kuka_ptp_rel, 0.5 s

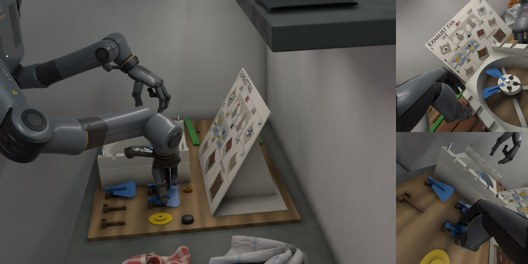R joints 27 42 -53 97 69 -58 -48, 475 -107 37, 1 -13 -99, 0 99 -13, 16, tips 17 27 124, 25 60 125, 6 60 125, -13 40 67. L joints -15 23 -9 129 19 -72 3, 454 250 161, 1 0 -100, -96 27 -1, 43, tips 17 -17 124, 26 -77 125, 6 -77 124, -13 -40 67. Torso joints 790. Base. Camera 496 -1497 741, 5 93 -36, 100 -8 -5

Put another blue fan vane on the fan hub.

R: GRIP(3.5)
R: SET_thumb({thumb_x 0.9, thumb_y 7.8, thumb_z -1.9})
R: SET_index({index_x 0.2, index_y -5.5, index_z -1.6})
R: SET_middle({middle_x 0.0, middle_y -5.8, middle_z -1.8})
R: SET_ring({ring_x 0.0, ring_y 0.0, ring_z -1.1})
L: GRIP(43.6)
